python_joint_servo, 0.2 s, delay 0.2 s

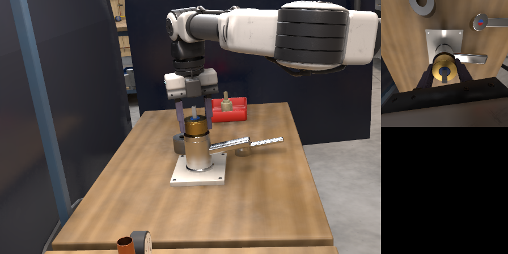R joints -40 100 90 97 -100 -90 -163, 757 -82 115, -1 0 -100, -96 -27 1, 50. Torso joints 656. Base. Camera 598 829 431, 17 -93 -33, -98 -15 -10
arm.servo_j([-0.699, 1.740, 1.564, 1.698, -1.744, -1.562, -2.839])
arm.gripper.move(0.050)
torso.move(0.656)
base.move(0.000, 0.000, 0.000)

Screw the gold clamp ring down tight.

arm.servo_j([-0.701, 1.704, 1.534, 1.699, -1.712, -1.589, -2.035])
arm.gripper.move(0.036)
